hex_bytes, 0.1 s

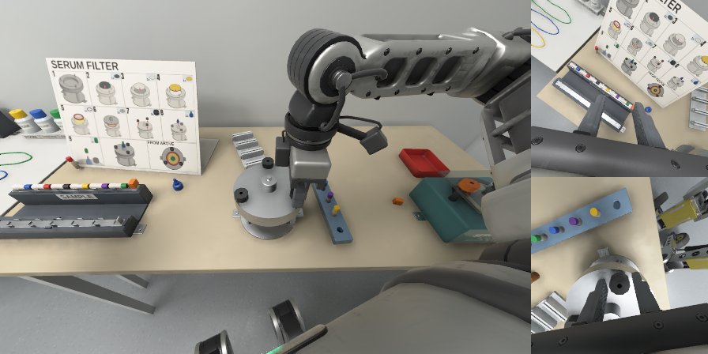R 60 263 216, 0 100 0, -4 0 -100, 36. L -378 69 221, -23 82 53, 91 -1 41, 40. Base. Head -22 46. Camera 384, 0 72 70, 100 0 0

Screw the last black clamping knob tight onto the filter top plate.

8008008008007FF7F4FEF800800800800800800A29800800800800800
